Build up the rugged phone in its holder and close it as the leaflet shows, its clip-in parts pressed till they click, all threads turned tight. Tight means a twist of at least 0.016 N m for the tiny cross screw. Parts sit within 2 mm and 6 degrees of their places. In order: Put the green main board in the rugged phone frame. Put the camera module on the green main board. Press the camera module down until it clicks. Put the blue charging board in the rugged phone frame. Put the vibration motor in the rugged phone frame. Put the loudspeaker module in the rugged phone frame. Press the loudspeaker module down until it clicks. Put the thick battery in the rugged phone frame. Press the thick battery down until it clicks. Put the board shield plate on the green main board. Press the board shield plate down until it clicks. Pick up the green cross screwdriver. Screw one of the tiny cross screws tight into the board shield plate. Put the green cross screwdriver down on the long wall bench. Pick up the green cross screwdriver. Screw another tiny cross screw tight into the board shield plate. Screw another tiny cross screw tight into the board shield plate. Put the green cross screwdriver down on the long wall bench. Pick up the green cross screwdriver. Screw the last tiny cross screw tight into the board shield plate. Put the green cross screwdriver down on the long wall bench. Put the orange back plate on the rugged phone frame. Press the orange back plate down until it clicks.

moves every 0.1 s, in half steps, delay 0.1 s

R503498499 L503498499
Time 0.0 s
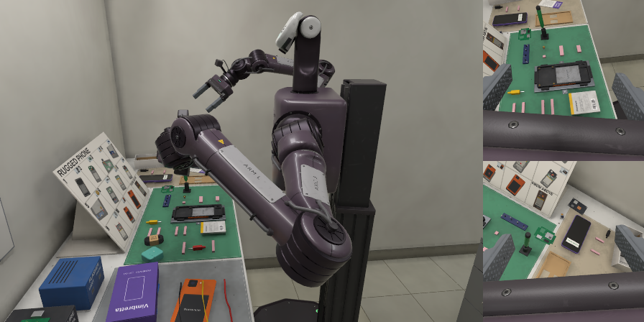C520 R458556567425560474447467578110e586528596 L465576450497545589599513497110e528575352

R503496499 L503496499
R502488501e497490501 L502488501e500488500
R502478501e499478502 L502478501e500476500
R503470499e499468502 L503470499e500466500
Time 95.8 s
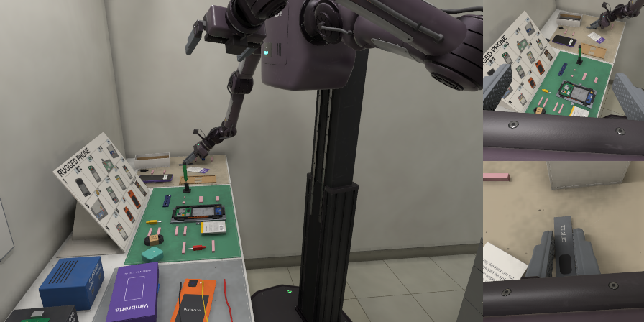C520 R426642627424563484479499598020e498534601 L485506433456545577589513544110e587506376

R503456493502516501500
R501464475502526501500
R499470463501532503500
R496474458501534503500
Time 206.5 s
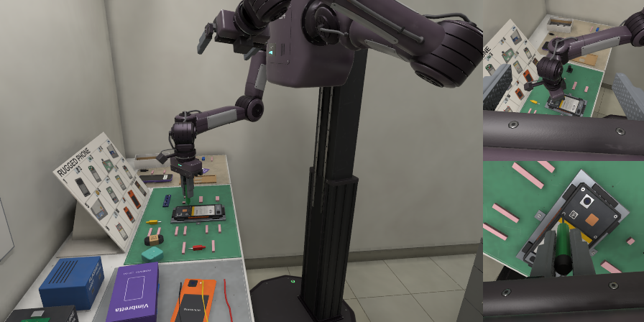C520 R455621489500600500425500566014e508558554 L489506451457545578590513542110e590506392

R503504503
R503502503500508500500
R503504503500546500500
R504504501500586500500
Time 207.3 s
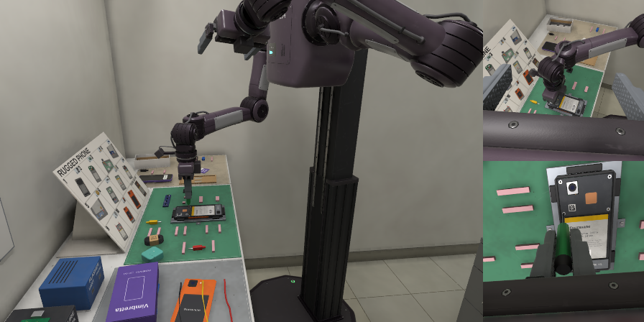C520 R455621489500600500511500599014e514559556 L489506451457545578590513542110e590506392

R504504500500608500500
R504504501498608499500
R501504503498608499500
R499504502501608498500
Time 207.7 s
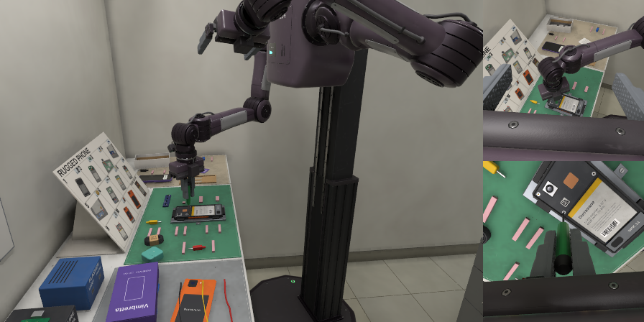C520 R455621488499600499581501559014e516560556 L489506451457545578590513542110e590506392

R501504503501608498500
R502504501500606500500
R503504503498606499500
R500504504499608497500e501496475
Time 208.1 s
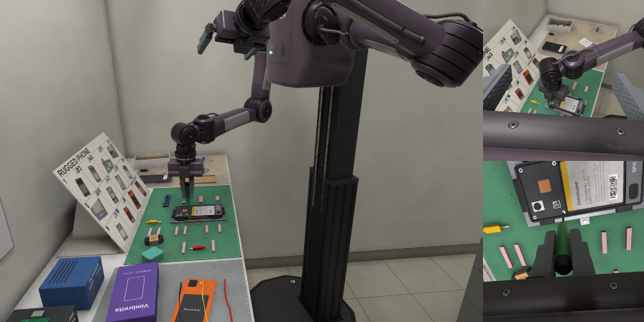C520 R455621488499600499598501481014e517559554 L489506451457545578590513542110e590506392

R501504503499608497500
R501504503501608498500
R501502503501608498500
R502502505499600497500e499498487
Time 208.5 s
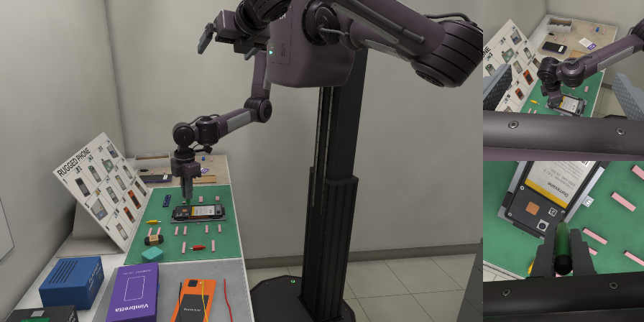C520 R454621488499600500552501414014e516558549 L489506451457545578590513542110e590506392

R503494503498562499500
R504488501498514499500
R503488499500460500500
R502492501500418500500
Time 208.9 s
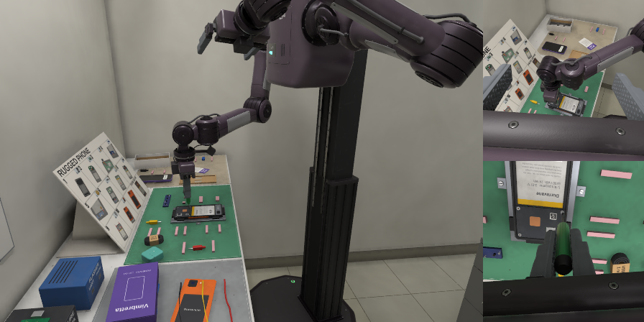C520 R454620488500600500540500408014e515559550 L489506451457545578590513541110e590506392

R502496501500402500500
R504498501500400500500
R504498501500400500500
R503496503498400499500
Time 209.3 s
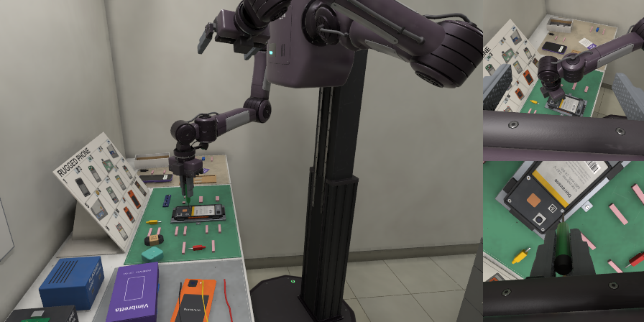C520 R455619488500600500593500463014e516559554 L489506451457545578590513542110e590506392

R502496505498400499500
R505498504499400502500
R503498503499400502500
R503498503500402500500
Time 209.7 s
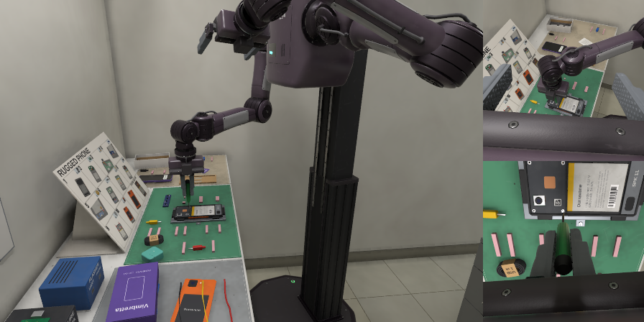C520 R455619488499600500592501539014e516560556 L489506451457545578590513542110e590506392

R503496503500402500500
R501496503500400500500
R500498504500400500500
R500498504498400499500
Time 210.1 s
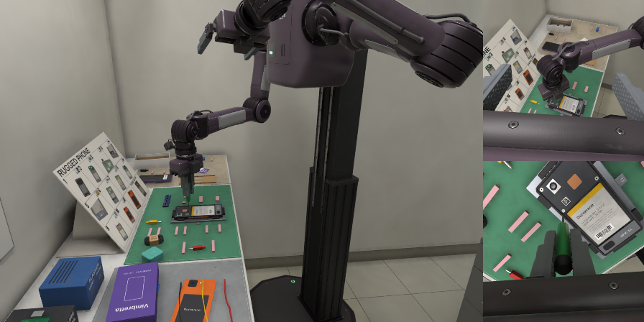C520 R455619488500600500539500592014e515559555 L489506451457545578590513542110e590506392

R500496504498400499500
R502496505500400500500
R500498504500400500500
R499498504500400500500
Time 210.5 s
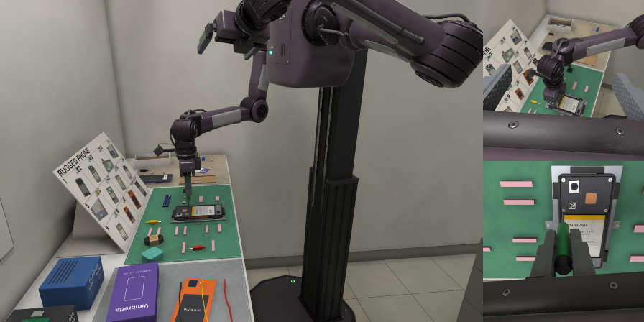C520 R455618489500600500462500593014e511559554 L489506451457545578590513542110e590506392

R499496502500400500500e478492492
R500496504500400500500
R501498503500402500500
R499498504500400500500e466490494
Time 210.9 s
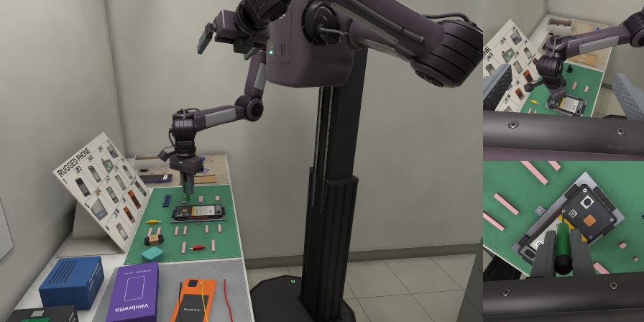C520 R455618489500600500408500539014e506557552 L489506451457545578590513542110e590506392

R497496501500400500500
R499498502500406500500
R500502504500428500500
R501504503500456500500
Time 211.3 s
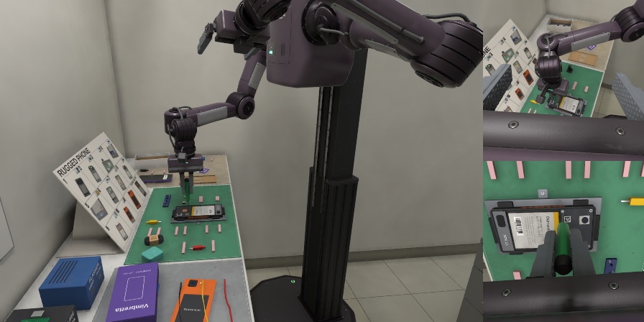C520 R454618489499600500404499472014e497554553 L489506451457545578590513542110e590506392

R501504503500480500500
hold
hold
R501498503500500500500
R501498503500502500500
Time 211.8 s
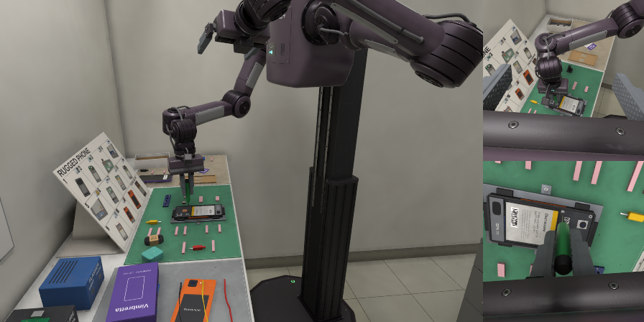C520 R454619489500600500407500463014e495553554 L489506451457545578590513542110e590506392

R501498503500516500500
R502498505498532499500
R502498505498542499500
R503498503500550500500
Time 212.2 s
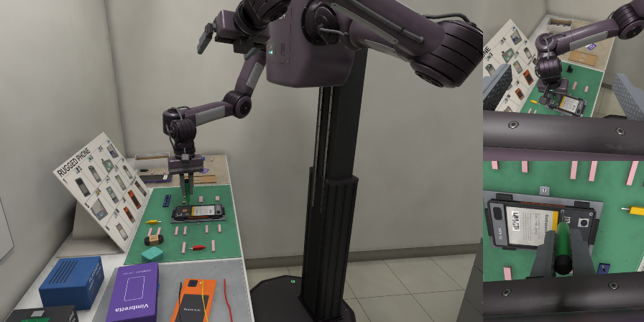C520 R454619489500600499402500479014e498554554 L489506451457545578590513542110e590506392

R504498501500566500500e531512490
R503498503500582500500
R505498504500588500500
R504498501502582501500
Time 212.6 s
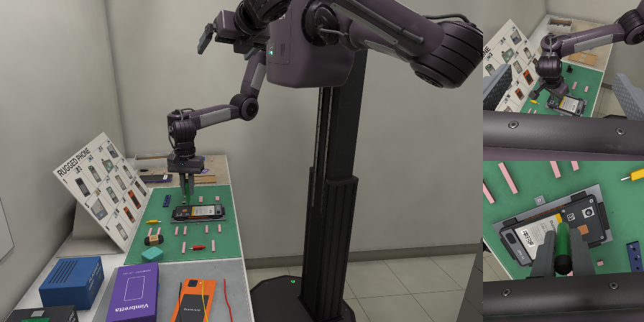C520 R455619489501600499403501526014e504557552 L489506451457545579590513541110e590506392

R504502501500552500500
R502504501499516502500
R501506503
R501506503
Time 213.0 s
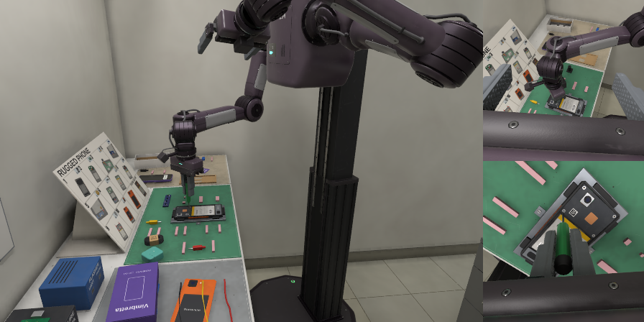C520 R455620489500600500421500561014e507558554 L489506451457545578590513542110e590506392

R500506504
R501506503
R504504501
R503502503500508500500
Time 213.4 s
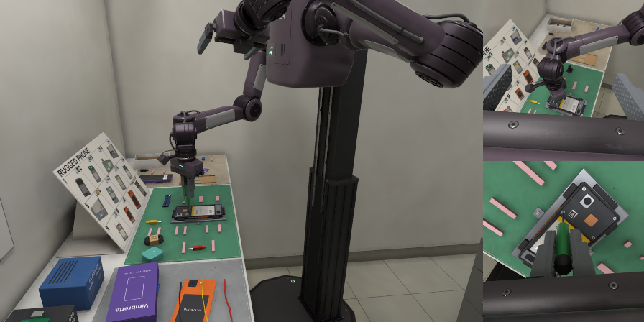C520 R455621489500600500421500561014e506558554 L489506451457545578590513542110e590506392

R503502503498542499500
R504502501498578499500
R504502500500594500500
R504502500500598500500
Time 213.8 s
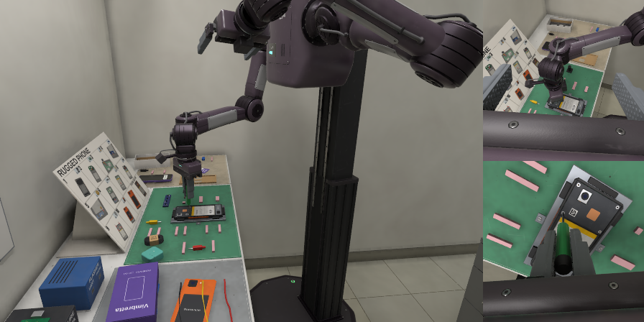C520 R455622489500600500452500587014e510559555 L489506451457545578590513542110e590506392

R504502501498600499500
R502502501499600497500
R503502499501598498500
R504502500500598500500
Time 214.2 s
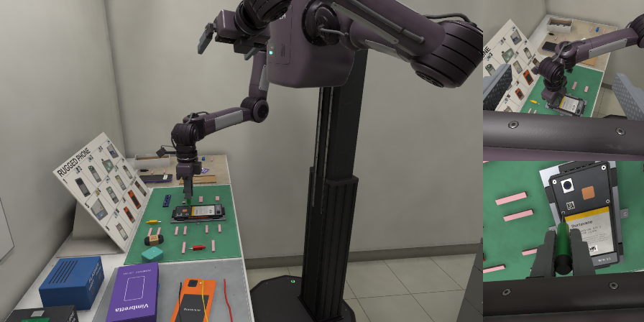C520 R456622489500600499525500597014e514559555 L489506451457545578590513542110e590506392

R503502499500598500500
R502502501500598500500
R500502500501598498500
R499502504499598497500
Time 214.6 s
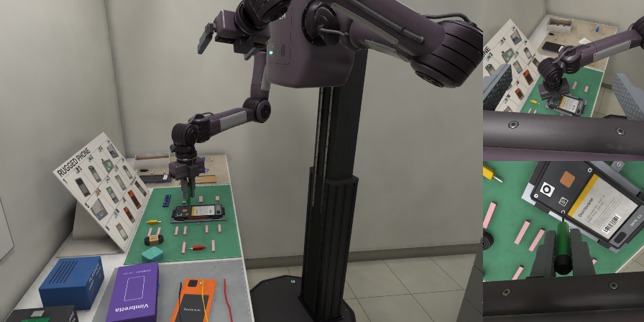C520 R455622488499600500585501553014e516560555 L489506451457545578590513542110e590506392

R501502503500598500500
R501502503500598500500
R499502502501598498500
R499502504499600497500
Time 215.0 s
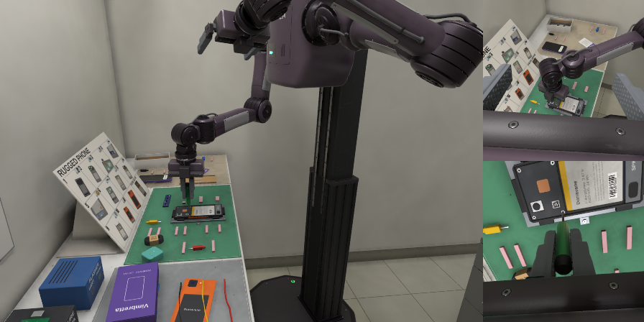C520 R455622488499600500598501481014e516560554 L489506451457545578590513542110e590506392

R500502504499598497500e499494474
R500502504499598497500
R501502503501598498500
R501500503501592498500
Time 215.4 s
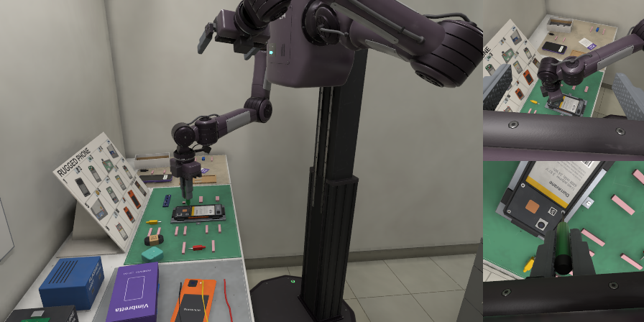C520 R454622488500600500558500419014e516558550 L489506451457545578590513542110e590506392

R503492503498556499500
R504486501498512499500
R503488503498460499500
R502492501500418500500
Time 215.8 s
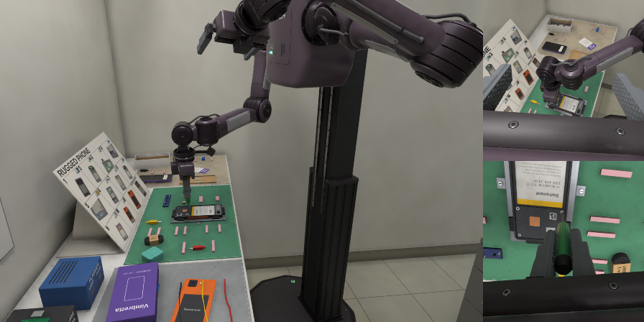C520 R454620488500600500529500404014e515558549 L489506451457545579590513542110e590506392

R503496499500402500500
R503498499500400500500
R504498501500400500500
R505498504497400501500
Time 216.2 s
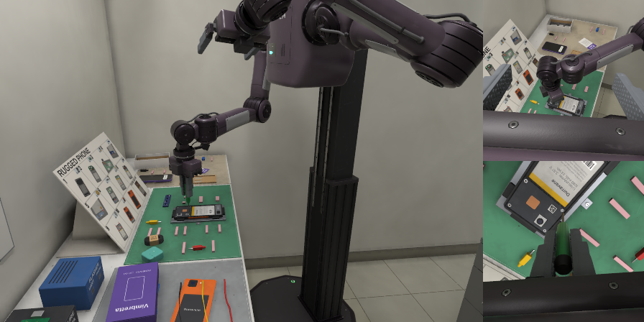C520 R454619487500600500589500454014e516559553 L489506451457545578590513542110e590506392

R505496504497400501500
R505496504500400500500
R503496503500400500500
R503498503500402500500
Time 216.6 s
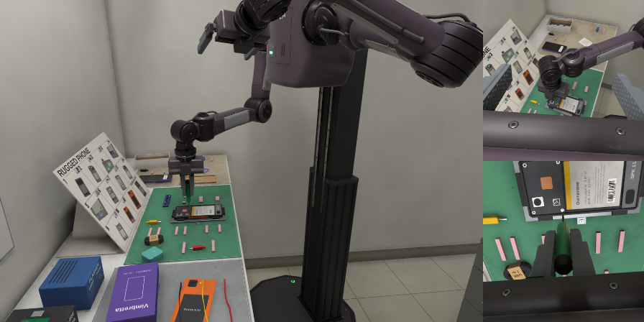C520 R455619488500600500595500530014e516560555 L489506451457545578590513542110e590506392

R503498503500402500500
R502498505498400499500
R502496505498400499500
R503496503500400500500
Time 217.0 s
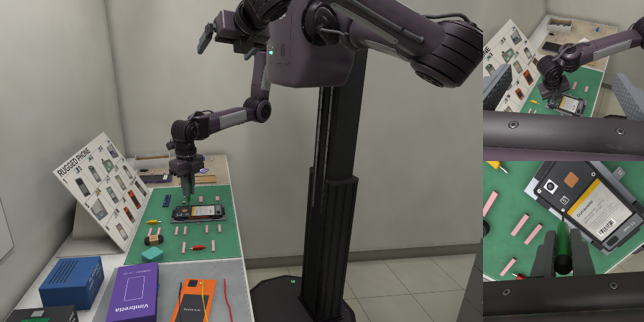C520 R456619488500600500547500588014e515559555 L489506451457545578590513542110e590506392

R500496504500400500500
R500498506498400499500
R500498506498400499500
R500498504499400502500
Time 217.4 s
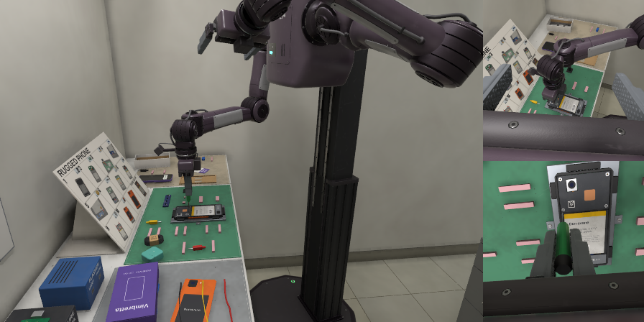C520 R455618489500600500471500596014e512559554 L489506451457545578590513542110e590506392

R500498504500402500500e479494492
R498496506500400500500
R499496504500400500500
R497496503500400500500
